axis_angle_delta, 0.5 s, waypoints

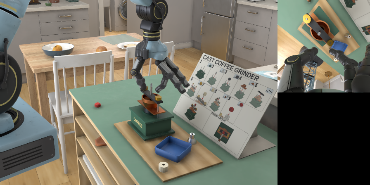R 650 114 1007, 0 -1 -100, 50 -87 1, 34, tips 0 -30 176, 30 125 156, 0 28 178, -30 125 156. Camera -69 -703 1445, 58 71 -39, 78 -63 0

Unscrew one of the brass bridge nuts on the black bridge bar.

position: 4.9 8.9 2.6; rotation: -0.01 0.00 -1.00 7.8; gripper: 3.5; thumb: 0.0 0.0 0.0; index: 0.0 -0.1 0.0; middle: 0.0 0.0 0.0; ring: 0.0 -0.1 0.1
